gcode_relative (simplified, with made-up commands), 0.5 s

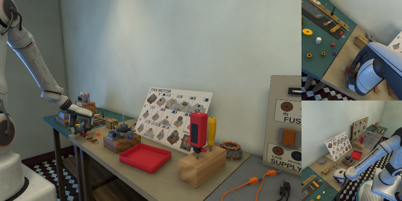R 523 242 10, 3 -1 -100, 98 -21 3, 0, tips 24 50 155, 26 82 157, 9 62 97, -14 58 87, -30 57 78. Base. Camera -56 -627 366, 81 56 -17, 57 -82 -1

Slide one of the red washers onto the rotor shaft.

G91 G1 X2.5 Y-23.4 Z37.2 A-0.1 B0.0 C-3.3 S0.0
